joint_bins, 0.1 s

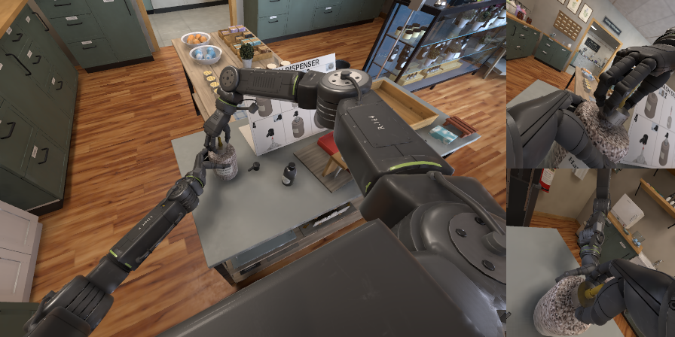R joints 84 29 -99 62 129 -73 -89, 561 -118 1008, 0 0 -100, -37 93 0, 40, tips 13 13 104, 21 66 105, 4 66 106, -8 36 47, -18 36 43. L joints 35 16 -65 83 -26 -18 147, 561 -108 958, 20 -94 -26, -98 -21 0, 81, tips 13 13 101, 18 -89 104, 3 -88 105, -10 -86 103, -23 -83 88. Torso joints 819. Base. Head -25 54. Camera 121 -31 1480, 53 -25 -81, -42 -91 0

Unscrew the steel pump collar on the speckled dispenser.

132 138 121 147 122 154 162 152 128 124 128 127 131 128 128 130 128 128 127 130 128 128 130 127 128 129 127 127 129 128 235 128 128 128 128 128 128 128 128 128 128 128 128 128 128 128 129 128 128 128 128 128
